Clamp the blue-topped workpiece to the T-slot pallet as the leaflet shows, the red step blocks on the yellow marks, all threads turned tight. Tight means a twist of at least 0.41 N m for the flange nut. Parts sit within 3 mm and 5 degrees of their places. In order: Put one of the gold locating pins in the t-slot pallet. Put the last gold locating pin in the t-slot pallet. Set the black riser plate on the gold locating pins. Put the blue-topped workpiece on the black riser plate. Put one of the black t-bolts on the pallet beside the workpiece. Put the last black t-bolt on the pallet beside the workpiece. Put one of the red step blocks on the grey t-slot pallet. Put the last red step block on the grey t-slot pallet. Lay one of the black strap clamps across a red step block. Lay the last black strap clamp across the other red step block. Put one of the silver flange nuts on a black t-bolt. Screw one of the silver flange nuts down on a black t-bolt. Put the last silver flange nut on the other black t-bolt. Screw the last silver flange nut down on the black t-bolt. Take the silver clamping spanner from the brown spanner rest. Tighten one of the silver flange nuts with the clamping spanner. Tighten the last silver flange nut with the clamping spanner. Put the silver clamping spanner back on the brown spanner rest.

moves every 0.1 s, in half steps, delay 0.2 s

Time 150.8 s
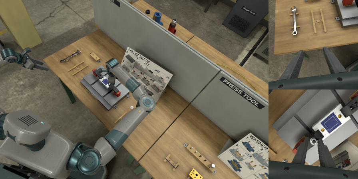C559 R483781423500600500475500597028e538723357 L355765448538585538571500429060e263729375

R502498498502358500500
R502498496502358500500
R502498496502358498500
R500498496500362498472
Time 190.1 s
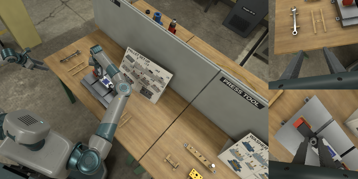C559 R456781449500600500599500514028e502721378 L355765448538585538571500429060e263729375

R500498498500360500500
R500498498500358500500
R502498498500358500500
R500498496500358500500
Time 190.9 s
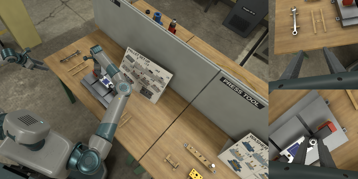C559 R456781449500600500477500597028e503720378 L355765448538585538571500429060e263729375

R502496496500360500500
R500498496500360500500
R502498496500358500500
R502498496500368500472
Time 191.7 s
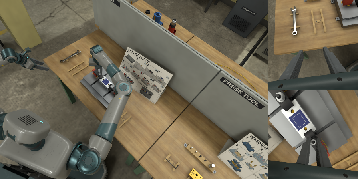C559 R456781449500600500400500491016e503720378 L355765448538585538571500429060e263729375

R500498498500550500500
R500498496500594500500
R500498496500626500500
R500498496500638500500
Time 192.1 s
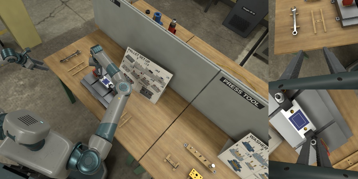C559 R456781449500600500401500514016e503720378 L355765448538585538571500429060e263729375

R502498496500640500500
R502498496500642500500e491512505
R502498498500642500500
R500498498500642500500
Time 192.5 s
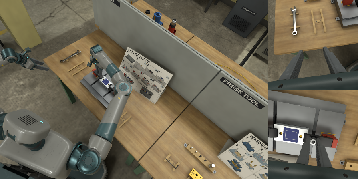C559 R456781449500600500451500587016e503720378 L355765448538585538571500429060e263729375

R500498496500640500500
R500498496502640500500
R500498496502642500500
R502498498500642500500
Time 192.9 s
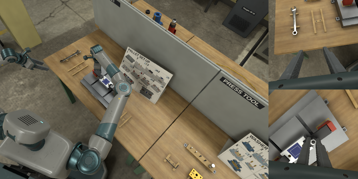C559 R456781449500600500521500598016e503721378 L355765448538585538571500429060e263729375

R502498498500642500500
R502498498500642500500
R500498496500642500500
R500498496500642500500
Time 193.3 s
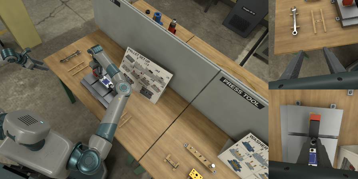C559 R456781449500600500586500550016e503721378 L355765448538585538571500429060e263729375

R500498498500640500500
R500498498500640500500
R500498498500642498500
R500498498502642498500
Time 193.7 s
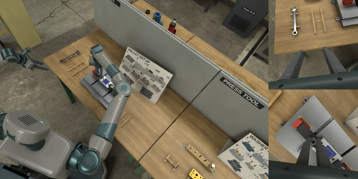C559 R456781449500600499596500470016e502722378 L355765448538585538571500429060e263729375

R500498498502642500500
R502498496502642500500
R502498496500642500500
R502498498500642500500
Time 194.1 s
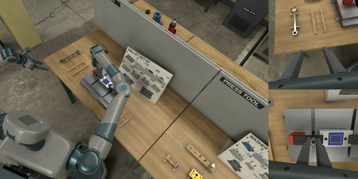C559 R456781449500600500533500405016e503722378 L355765448538585538571500429060e263729375

R502498498500636500500e490512503
R500498498500600500500
hold
R500498498502520500500
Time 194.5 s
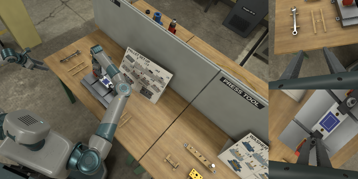C559 R456781449500600500467500406016e502724378 L355765448538585538571500429060e263729375

hold
hold
hold
R500498498500500500512
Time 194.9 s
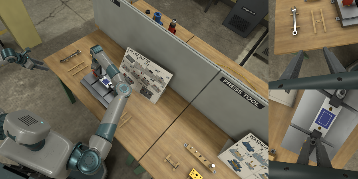C559 R456781449500600500459500409016e502724378 L355765448538585538571500429060e263730375

hold
hold
R502498496
R502498496502478500500
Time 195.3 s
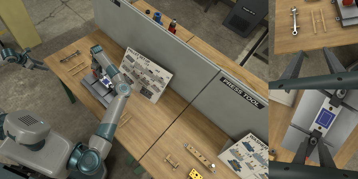C559 R456781449500600500459500409028e502724378 L355765448538585538571500429060e263730375

R502498496500436500500
R502498496500394500500
R500498498500370500500
R500498498500360500500
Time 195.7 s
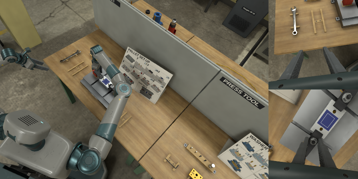C559 R456781449500600500497500400028e502723378 L355765448538585538571500429060e263730375

R500498496500358500500
R502498496500358500500
R502498496500360502500
R502498496500360502500
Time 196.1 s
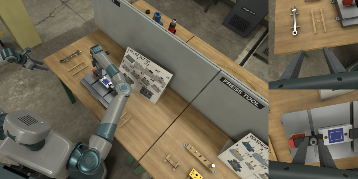C559 R456781449501600500564500423028e502722378 L355765448538585538571500429060e263730375

R500498496500358500500
R500498496500358500500
R500498498500358500500
R500498498500358500500
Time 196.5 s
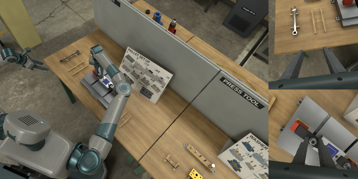C559 R456781449500600500600500506028e503722378 L355765448538585538571500429060e263730375

R500498498500358502500
R500498496500358502500
R502496496500360502500
R502496496502360500500
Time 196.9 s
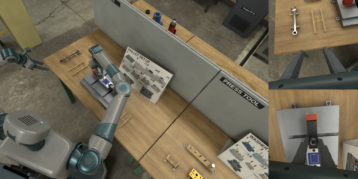C559 R456781449500600500563500578028e502721378 L355765448538585538571500429060e263730375

R502496498502360500500
R500498498500358500500
R500498498500358500500
R500498496500358500500
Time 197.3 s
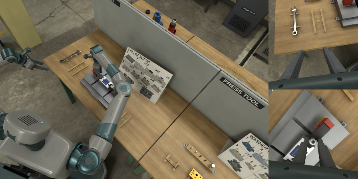C559 R456781449500600500485500599028e503721378 L355765448538585538571500429060e263730375

R502498496500358500500
R502498496500358500500
R502498496500360500500
R500498496500360500500
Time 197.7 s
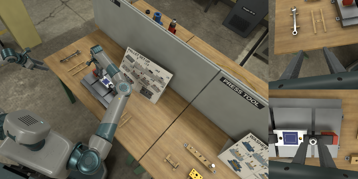C559 R456781449500600500423500564028e503720378 L355765448538585538571500429060e263730375

R500498496500372500472
R500498498500414500500
R502498498500456500500
hold
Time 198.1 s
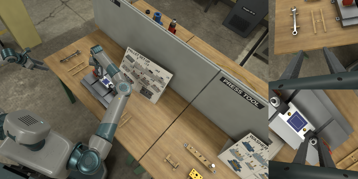C559 R456781449500600500400500493016e503720378 L355765448538585538571500429060e263730375

R502498496500510500500
R500498496500556500500
R500498496500600500500
R500498498500628500500
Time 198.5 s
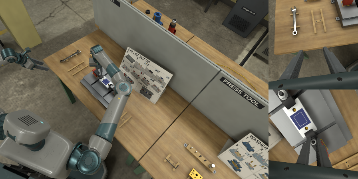C559 R456781449500600500400500507016e503720378 L355765448538585538571500429060e263730375

R500498498500638500500
R500498498500640500500
R500498496500642500500
R502498496502642500500
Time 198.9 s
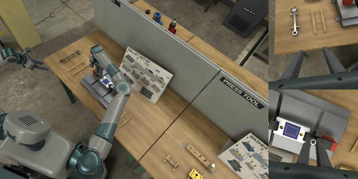C559 R456781449500600500428500569016e502720378 L355765448538585538571500429060e263730375

R502498496502642500500e496510501 Le502502502
R502498496500640500500
R502498498500642500500
R500498498500642500500
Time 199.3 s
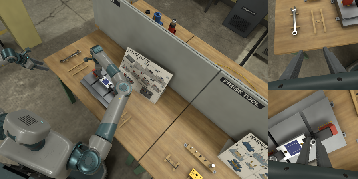C559 R456781449500600500513500599016e503721378 L355765448538585538571500429060e263729375

R500498498500642500500
R500498498500640500500
R500498496500640500500
R500498496500642500500
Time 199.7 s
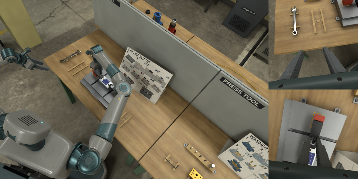C559 R456781449500600500576500565016e502721378 L355765448538585538571500429060e263729375

R500498496502642500500
R500498498500642500500
R500498498500642500500
R500498498500642500500e491510505
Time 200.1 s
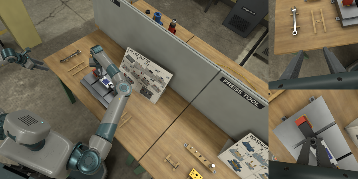C559 R456781449500600500598500478016e503722378 L355765448538585538571500429060e263729375

R500498498500642500500
R500498496502640500500
R500498496502642500500
R500498496500642500500
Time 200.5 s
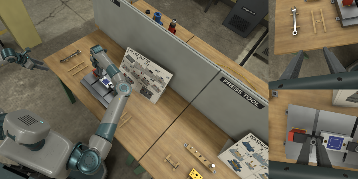C559 R456781449500600500550500413016e502723378 L355765448538585538571500429060e263729375

R502498498500642500500
R502498498500634500500
R502498498500594500500
R500498498500550500500
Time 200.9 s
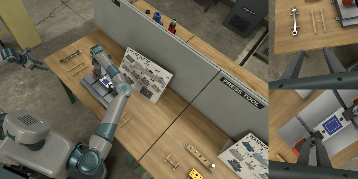C559 R456781449500600500472500404016e502723378 L355765448538585538571500429060e263729375

hold
R500498496
hold
hold
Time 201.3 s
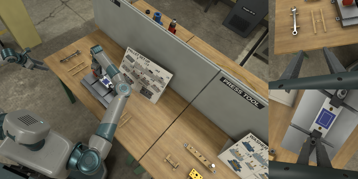C559 R456781449500600500459500409016e502723378 L355765448538585538571500429060e263729375

R500498496500500500512
hold
hold
hold
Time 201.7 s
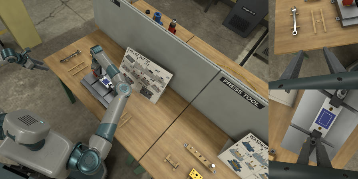C559 R456781449500600500459500409028e502724378 L355765448538585538571500429060e263729375

R502498498502476500500
R502498498502432500500
R502498496500392500500
R502498496500368500500
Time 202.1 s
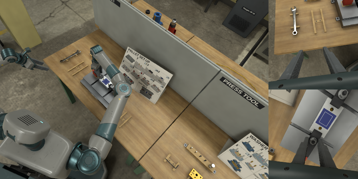C559 R456781449500600500480500402028e502723378 L355765448538585538571500429060e263729375

R502498496500360500500
R502496498500358500500
R502496498500358500500
R500496498500358500500
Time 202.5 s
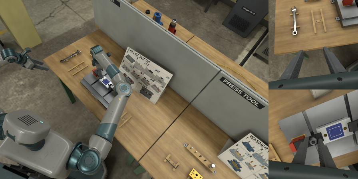C559 R456781449500600500548500413028e503722378 L355765448538585538571500429060e263729375

R500498496500358500500
R500498496500360500500
R500498496500360502500
R502498496500360502500
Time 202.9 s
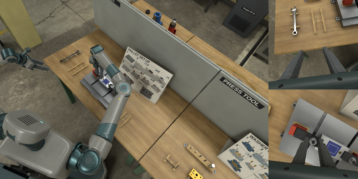C559 R456781449501600500597499477028e503721378 L355765448538585538571500429060e263729375

R502498498500358500500
R502498498500358500500
R500498498500358500500
R500498496500358500500
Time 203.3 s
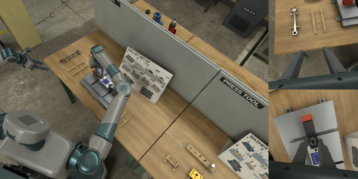C559 R456781449500600500583500556028e503721378 L355765448538585538571500429060e263729375

R500498496500358500500
R500498496500358500500
R500498496500360500500
R500498496500360502500
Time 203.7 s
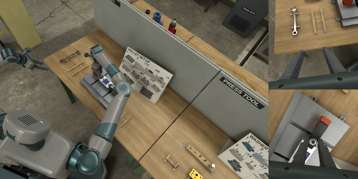C559 R456781449500600500514500599028e503720378 L355765448538585538571500429060e263729375

R502498496500358500500
R502498498500358500500
R502498498500358500500
R500498498500360500500
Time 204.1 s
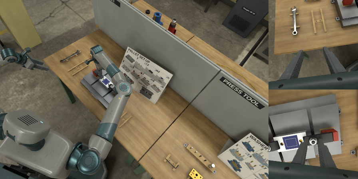C559 R456781449500600500436500577028e503720378 L355765448538585538571500429060e263729375

R500498496500360500500
R500498496500376500472
R502496496500418500500
R502496498500460500500
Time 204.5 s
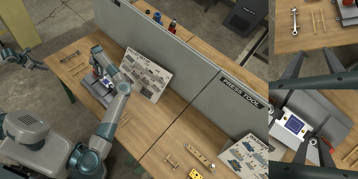C559 R456781449500600500400500500017e503720378 L355765448538585538571500429060e263729375

hold
R500498498500514500500
R500498496500560500500
R500498496500602500500
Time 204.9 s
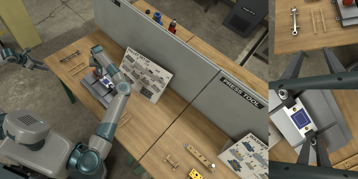C559 R456781449500600500400500492016e503720378 L355765448538585538571500429060e263729375

R500498496500630500500e494512503
R500498496500638500500 Le503506504
R500498496500642500500
R500498496500642500500
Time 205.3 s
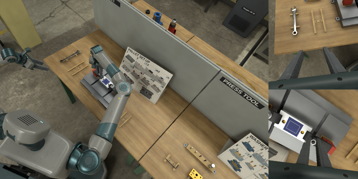C559 R456781449500600500416500555016e503721378 L355765448538585538571500429060e263728375

R502498496500642500500
R502498496500640500500
R500498496500640500500
R500498496500642500500
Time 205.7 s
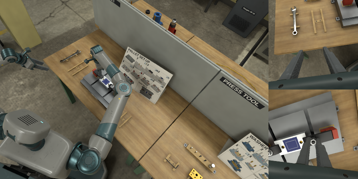C559 R456782449500600500484500599016e503722378 L355765448538585538571500429060e263729375

R500498496500642500500
R500498496500642500500
R500498496500642500500
R500498496500642500500
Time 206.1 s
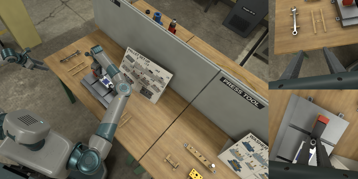C559 R456782449500600500562500578016e503722378 L355765448538585538571500429060e263729375

R500498496500642500500
R500498496500642500500
R500498496500642500500
R500498496500640500500
